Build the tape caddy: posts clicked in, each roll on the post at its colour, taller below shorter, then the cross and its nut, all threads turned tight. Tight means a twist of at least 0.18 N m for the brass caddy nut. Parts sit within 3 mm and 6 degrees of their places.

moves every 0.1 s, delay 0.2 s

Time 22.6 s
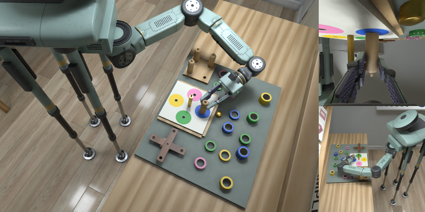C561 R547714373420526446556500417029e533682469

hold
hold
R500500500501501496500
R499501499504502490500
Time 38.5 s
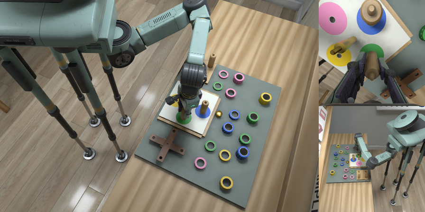C561 R524717364500600499531499405026e536665454

hold
R501503499
R501498499
R501497500
hold
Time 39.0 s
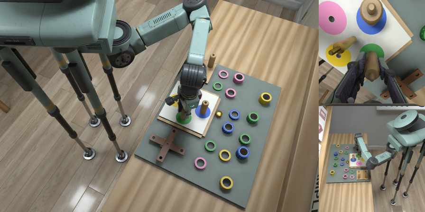C561 R524717364500600500531500405026e536665454

hold
R500498499500500499520
hold
R500498500
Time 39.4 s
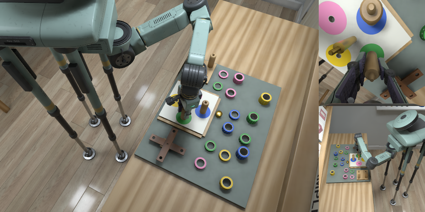C561 R524717364500600499531499405030e536665454

hold
hold
hold
R500493500
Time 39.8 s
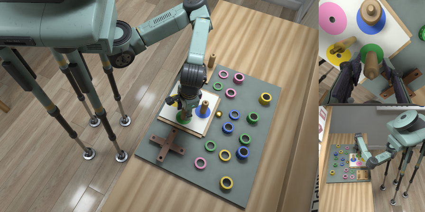C561 R524716364500600500531499405046e536665453

R500480500
R500466500
R501454501
R502457507
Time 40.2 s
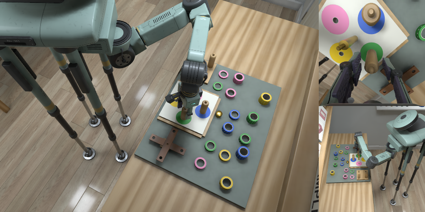C561 R524706364501600499531499405046e535661453

R504469518
R508484532
R511494545
R512499552
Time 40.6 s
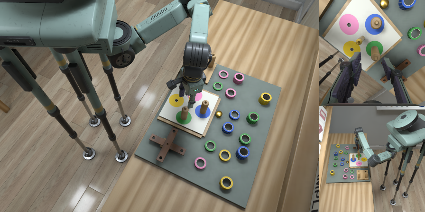C561 R526695371501600499531499405046e531658459

R513501554e474510548
R513502555e464501549
R513503555e457496547
R513503555e458500542
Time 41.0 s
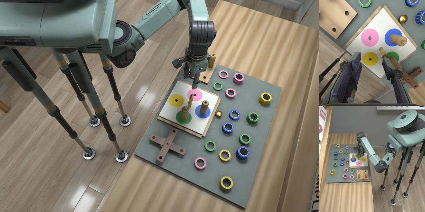C561 R532695397500600499531499405046e520663479

R513504553e457500536
R513504554e458503532
R513504555e457500527
R513504554e460503524
